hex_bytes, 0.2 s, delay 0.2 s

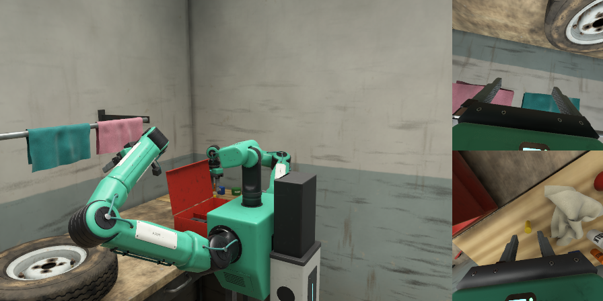R -74 555 1920, 1 100 0, -61 0 79, 42. L -392 272 1252, -73 50 46, -53 1 -85, 110. Base. Camera 656, 0 17 98, 100 2 0

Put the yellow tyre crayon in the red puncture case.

8098008B77EE7FC802B64800800800800800800000800800800
